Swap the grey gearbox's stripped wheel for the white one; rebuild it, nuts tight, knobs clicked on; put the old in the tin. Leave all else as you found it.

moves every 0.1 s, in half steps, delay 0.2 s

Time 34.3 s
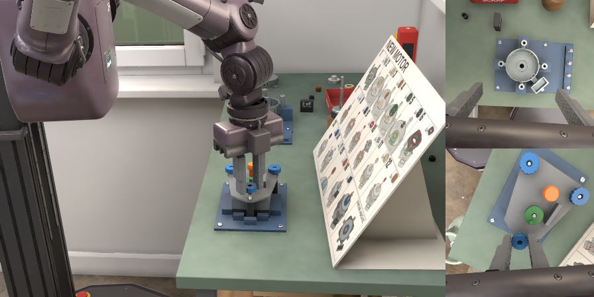C526 R506626470500600500588500547024e448519440 L511610591529595495485500401110e456525657

R498482501500524500500
R499466498499550498500
R500466489499570498500
R503474480500584500500
R505484473500592500500
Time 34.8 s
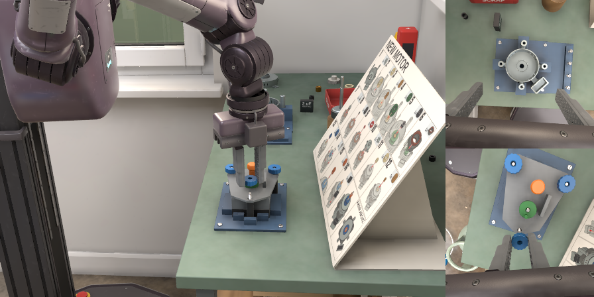C526 R507622470500600500597500522024e446518439 L511610591529595495485500401110e456525657

R506494470500594500500
R507498468500594500500
R505500468500594500500
R504504471500594500500e504526482
R505510473500594500500e506528483
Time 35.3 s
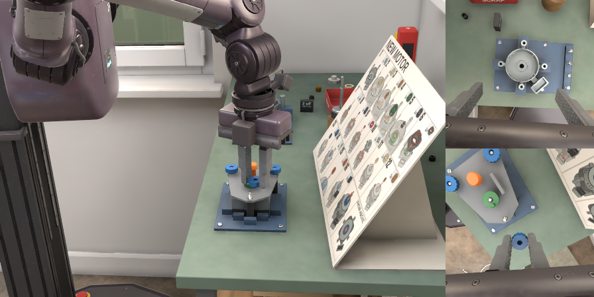C526 R509619462500600500579500438024e444522435 L511610590529595495485500401110e456525657

R504520475500594500500e510526486
R503530480497594499500e513526489
R501546487497594499500e517532487
R500560494500592500500
R499566498500586500500
